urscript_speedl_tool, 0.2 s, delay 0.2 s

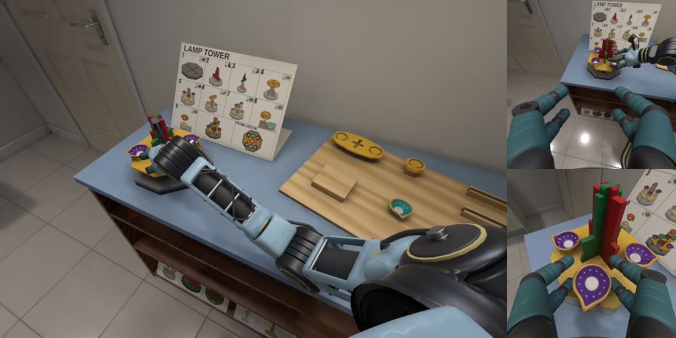R -240 442 493, -44 57 69, 83 -2 55, 47, tips 19 -31 131, 19 32 131, -19 32 131, -19 -32 131. L -445 257 213, 22 57 79, 96 1 -27, 64, tips 19 40 131, 19 -40 131, -19 -40 131, -19 40 131. Base. Head -34 45. Camera 1352, 0 71 71, 100 0 0

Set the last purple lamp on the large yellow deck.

speedl(in_tool([-0.015, -0.001, 0.005, 0.09, 0.01, 0.05]), a=5) # right
rq_move(147) # right
set_thumb([0.000, 0.000, 0.000]) # right
set_index([0.000, 0.000, 0.000]) # right
set_middle([0.000, 0.000, 0.005]) # right
set_ring([0.000, 0.000, 0.000]) # right
speedl(in_tool([0.000, 0.000, 0.000, 0.00, 0.00, 0.00]), a=5) # left
rq_move(110) # left
set_thumb([0.000, 0.000, 0.000]) # left
set_index([0.000, 0.000, 0.000]) # left
set_middle([0.000, 0.000, 0.000]) # left
set_ring([0.000, 0.000, 0.000]) # left
set_base([0.000, 0.000, 0.00])
set_head([0.00, 0.00])
